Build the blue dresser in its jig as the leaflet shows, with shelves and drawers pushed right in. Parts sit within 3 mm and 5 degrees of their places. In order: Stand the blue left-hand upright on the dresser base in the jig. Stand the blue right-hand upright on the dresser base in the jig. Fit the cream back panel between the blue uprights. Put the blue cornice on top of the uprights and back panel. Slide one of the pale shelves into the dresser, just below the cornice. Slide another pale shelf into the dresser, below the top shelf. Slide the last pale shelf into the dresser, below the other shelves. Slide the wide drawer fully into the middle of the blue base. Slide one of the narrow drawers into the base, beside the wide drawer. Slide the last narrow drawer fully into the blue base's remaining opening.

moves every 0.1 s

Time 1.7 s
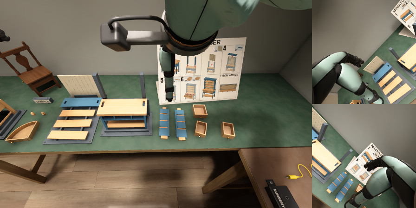C549 R506545305500600500500500600081t513490603i518589604m503590605e581502282 L421530309501600500500500400081t513510603i518411604m503410605e371526246

R501499499 L501498499
Rm500499500
Ri498500500m500484499
Ri496500500m500463488
Ri496500500m501452468
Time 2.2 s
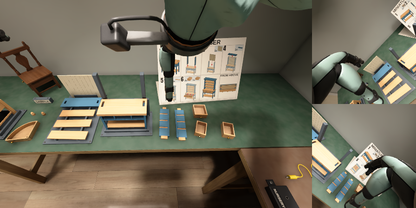C549 R506546305500600500500500600074t513490603i515589604m503564600e581502282 L420530309501600500500500400081t513510603i518411604m503410605e371526247

Ri497500500m502463463
Rm502482471
Rm501495487
Rm500498494
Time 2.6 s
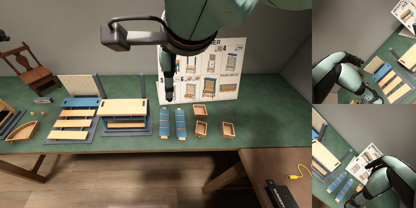C549 R506546305500600500500500600061t513490603i513589604m505537566e581502282 L420530309501600500500500400081t513510603i518411604m503410605e371526247

Rm500500496
B503503500
B511512501
B521522502
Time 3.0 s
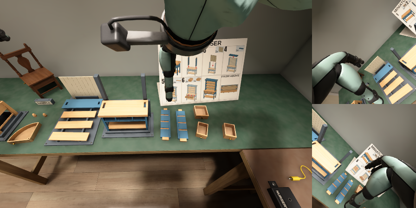C549 R506545305499600500500500600061t513489603i513589604m505537563e580503283 L420529310500600500500500400081t513510603i518411604m503410605e370526248

B530531502
B536537503
B539540503
B537538503
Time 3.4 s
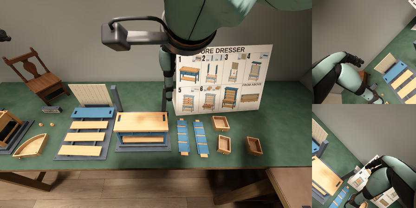C549 R506546305500600499500501600061t513489603i513589604m505537563e584502279 L421530310501600499500499400081t513510603i518411604m503410605e374526244

B532533502
B524525502
B514515501
hold
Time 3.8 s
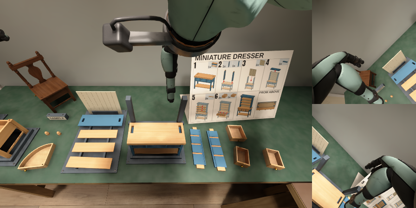C550 R507546304501600499500501600061t513489603i513589604m505537563e584502280 L421530308501600499500499400081t513510603i518411604m503410605e373525245

hold
hold
R500499500
hold
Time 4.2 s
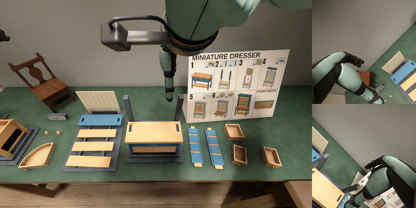C549 R506545305500600500500500600061t513489603i513589604m505537563e581502283 L420530309501600500500500400081t513510603i518411604m503410605e371526247

hold
hold
hold
hold
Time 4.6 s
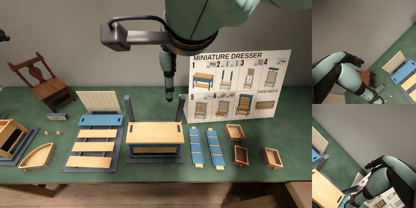C549 R506545305500600500500500600061t513489603i513589604m505537563e581502282 L421530309501600500500500400081t513510603i518411604m503410605e371526246

L502498498
R501500500499501501500t500504501i500496501
R503501501498505503500t500508501i499491500
R507503501496510507500t500511496i500489495
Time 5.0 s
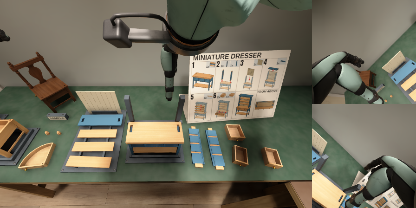C549 R507546305496600497506503600052t513495604i513582605m505537563e582503282 L421530309501600499500500400081t513510603i518411604m503410605e371526247

R512506501494516512500t500513491i500487489
R516508502492521516500t500509490i500496494
R518509503490524517500t500503494i500497494
R517510504489526517500t500501499i500499499
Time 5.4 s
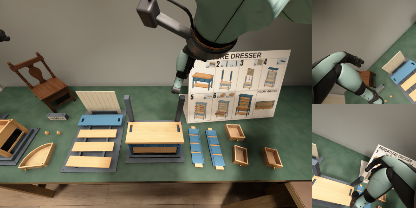C549 R512550306470595490535521591037t513505595i513573596m505537563e590510283 L421530309501600500500500400081t513510603i518411604m503410605e371526247

R516510504489527516500t500505500i500493498m500500498
R516510503489527515500t500502499i499500500m500500499
R515510503489527515500t500505499i500496500m500500499
R515510503489527514500t500508498i501494499m500500497
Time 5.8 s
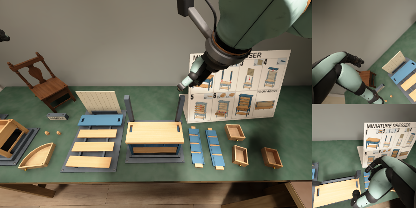C549 R518555308444583493561546565032t513509595i513569595m505537561e599520283 L421530309501600500500500400081t513510603i518411604m503410605e371526246

R515509503489527513500t500509499i501491499
R515509503489528513500i501494499
R514510503489528512500t500493499i499507499m500500503
R514510503488528511500
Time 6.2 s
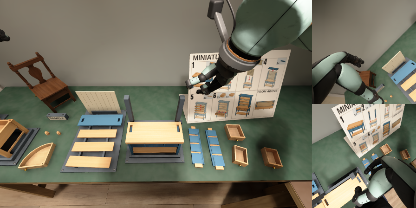C549 R524559311429570507569567526026t513513594i513566594m505537560e606528281 L421530309501600500500500400081t513510603i518411604m503410605e371526246

R513510502488528510500
R513510503488529510500e509520497
R512510503487529510500
R512511503487529509500
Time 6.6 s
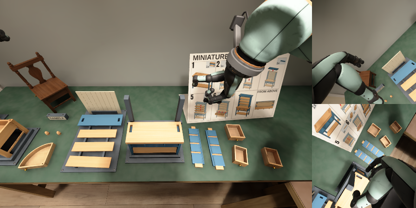C549 R529564313426562527559578482035t513507593i513571594m505537562e611536278 L421530309501600500500500400081t513510603i518411604m503410605e371526246

R512511503487529508500
R511510502487529507500
R510511502486529507500
R510512503486529507500
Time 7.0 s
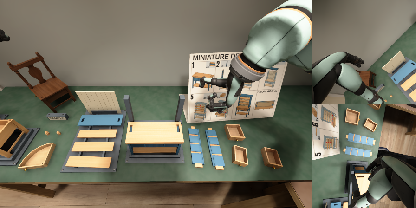C549 R534570315436561546533576444035t513507593i512572594m505537562e614543276 L421530309501600500500500400081t513510603i518411604m503410605e371526246

R510512503486529506500
R510512503486529506500
R509513503486528505500
R509514502485528505500
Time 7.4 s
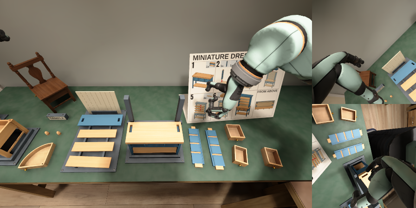C549 R539576317453568556496562422035t513507593i512572594m505537562e616549274 L421530309501600500500500400081t513510603i518411604m503410605e371526246

R508514502485529505500
R507515503485529504500
R507515503485529504500
R506516502484529504500
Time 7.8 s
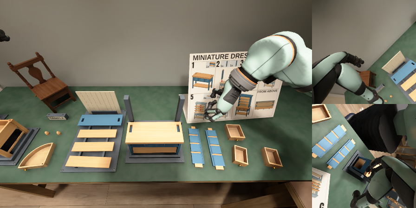C549 R543584319474579556456541420035t513507593i512572594m505537562e617556272 L421530309501600500500500400081t513510603i518411604m503410605e371526246

R505517502484528503500
R505519502484528503500
R504521502484528503500
R503522502484528503500e497523497
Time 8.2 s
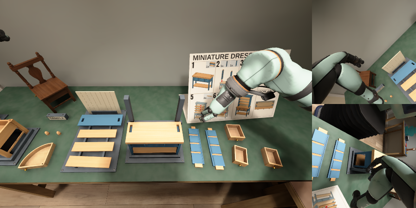C549 R545594320491591541423520439035t513507593i512572594m505537562e617563271 L421530309501600500500500400081t513510603i518411604m503410605e371526246

R501523502484529503500
R499525502484529503500
R498528502484528502500
R496530502484528502500
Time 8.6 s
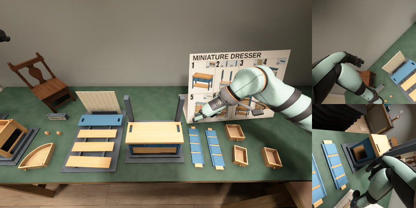C549 R545607321500598519403505475035t513507593i512572594m505537562e616574269 L421530309501600500500500400081t513510603i518411604m503410605e371526246

R493532501485527502500
R493529501487523502500
R495521501491516502500
R497512500495510501500
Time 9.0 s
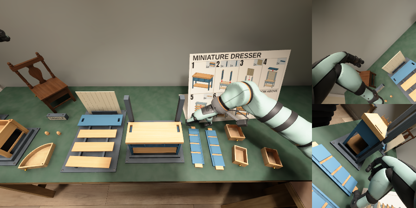C549 R542618321500600501400500505035t513507593i512572594m505537562e613583267 L421530309501600500500500400081t513510603i518411604m503410605e371526246

R498504499
R500500499
hold
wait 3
R500497499
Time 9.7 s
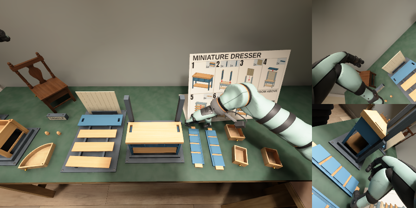C549 R542619321500600500400500507035t513507593i512572594m505537562e612584267 L421530309501600500500500400081t513510603i518411604m503410605e371526246

hold
hold
R501498499
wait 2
R500502499
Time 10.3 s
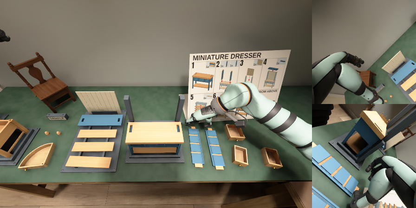C549 R542619321500600500400500507035t513507593i512572594m505537562e612584267 L421530309501600500500500400081t513510603i518411604m503410605e371526246

R500506499
R499513499
R499520499
R499522499
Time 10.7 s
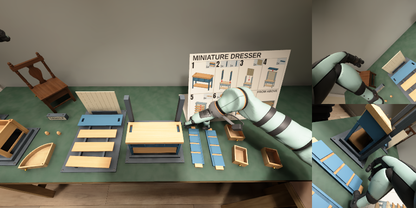C549 R542625321500600500400500507035t513507593i512572594m505537562e611587266 L421530309501600500500500400081t513510603i518411604m503410605e371526246

R500519499
R500513500
R500508499t500501499i500498498
R500504499t500506498i500495498
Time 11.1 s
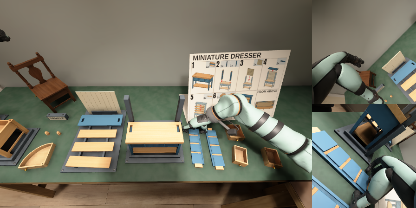C549 R541632321500600500400500507034t513507593i513571593m505537562e610590265 L421530309501600500500500400081t513510603i518411604m503410605e371526246

R500502499
Rt500505498i500496499
R501500499i501495500
Rt501505499
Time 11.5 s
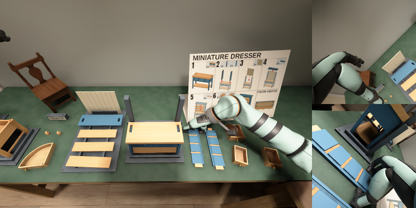C549 R541633321500600500400500507027t513512591i513567591m505537562e610590265 L421530309501600500500500400081t513510603i518411604m503410605e371526247

Rt501506499i501495499m500500499
Rt501513498i502488497m500500497
R501497499t501519495i503482493
R501494499m500500497
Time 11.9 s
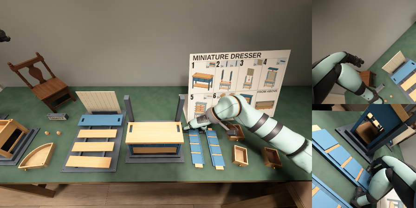C549 R542633321500600500400500507024t513514591i514565591m505537560e610590265 L421530309501600500500500400081t513510603i518411604m503410605e371526247

R501486499t502519494i503482493m500500497
R501476498
R501468497501499501500m500500497
R502463496503497501500
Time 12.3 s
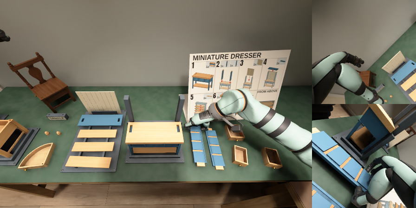C549 R542623321500600501400499507024t514515591i514566591m505537557e612586266 L421530309501600500500500400081t513510603i518411604m503410605e371526246

R505459489509491503500
R507457481515485506500m500500498
R506455475519480508500
R502452473521477509500e516491480
